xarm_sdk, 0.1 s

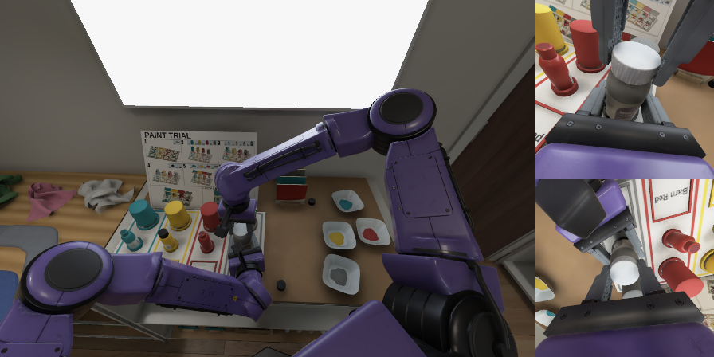R 452 -126 140, 0 0 -100, 56 83 0, 46. L 455 -127 71, 90 -24 -37, -26 -97 0, 58. Base. Camera 122 -39 684, 63 -34 -70, -47 -88 0
right.set_servo_cartesian([451.6, -125.8, 140.0, 179.9, 0.1, 146.2])
right.set_gripper_position(414)
left.set_servo_cartesian([455.3, -126.8, 71.1, -179.9, -68.1, -15.0])
left.set_gripper_position(529)
base.move(0.0, 0.0, 0.0)

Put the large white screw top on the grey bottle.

right.set_servo_cartesian([451.7, -125.8, 139.1, 179.9, 0.1, 110.2])
right.set_gripper_position(343)
left.set_servo_cartesian([455.1, -126.9, 71.1, -179.4, -68.1, -15.5])
left.set_gripper_position(449)
